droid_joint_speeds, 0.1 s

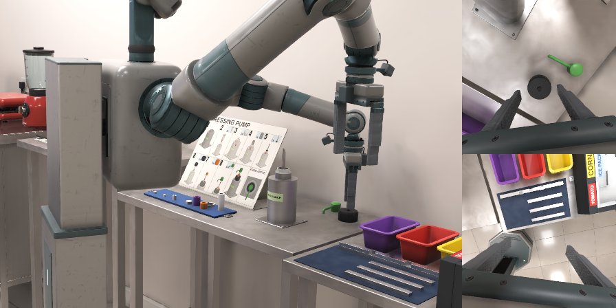R joints -27 135 33 121 -57 69 -132, 479 -314 318, 0 0 -100, 0 -100 0, 128. L joints 89 14 -108 52 -79 75 9, 779 141 61, 0 0 -100, 48 88 0, 84. Torso joints 701. Base. Camera -384 -1582 602, 39 90 -19, 92 -39 3

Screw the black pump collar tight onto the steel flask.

[0.00, 0.00, 0.00, 0.00, 0.00, 0.00, 0.00, 0.00, -0.09, -0.02, -0.01, -0.09, -0.03, -0.07, -0.05, 0.34, 0.000, 0.000, 0.000, 0.00]
